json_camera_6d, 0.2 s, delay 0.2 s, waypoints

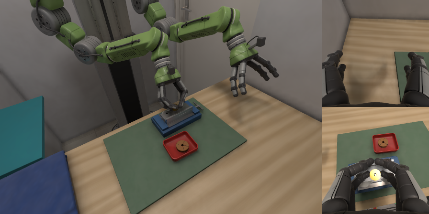R 57 -2 601, 30 95 4, -93 30 -20, 0, tips 19 -10 143, 18 6 142, -18 18 146, -18 -20 146. L 335 -78 564, 42 91 -2, -86 39 -32, 126, tips 18 82 142, 18 -82 142, -18 -82 142, -18 82 142. Base. Camera 494, -9 -74 -66
{"right": {"position": [0.057, -0.002, 0.601], "rotation": [0.206, -0.021, -0.978, -0.931, 0.303, -0.202], "gripper": 0.000, "thumb": [0.019, -0.010, 0.143], "index": [0.018, 0.006, 0.142], "middle": [-0.018, 0.018, 0.146], "ring": [-0.018, -0.020, 0.146]}, "left": {"position": [0.335, -0.078, 0.564], "rotation": [0.281, -0.146, -0.949, -0.863, 0.394, -0.316], "gripper": 0.126, "thumb": [0.018, 0.082, 0.142], "index": [0.018, -0.082, 0.142], "middle": [-0.018, -0.082, 0.142], "ring": [-0.018, 0.082, 0.142]}, "base": [0.000, 0.000, 0.000]}

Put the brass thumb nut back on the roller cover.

{"right": {"position": [0.054, -0.001, 0.601], "rotation": [0.050, 0.018, -0.999, -0.985, 0.168, -0.046], "gripper": 0.000, "thumb": [0.019, -0.010, 0.143], "index": [0.018, 0.006, 0.143], "middle": [-0.018, 0.006, 0.142], "ring": [-0.018, -0.008, 0.142]}, "left": {"position": [0.335, -0.078, 0.564], "rotation": [0.281, -0.146, -0.949, -0.863, 0.394, -0.316], "gripper": 0.126, "thumb": [0.018, 0.082, 0.142], "index": [0.018, -0.082, 0.142], "middle": [-0.018, -0.081, 0.142], "ring": [-0.018, 0.081, 0.142]}, "base": [0.000, 0.000, 0.000]}
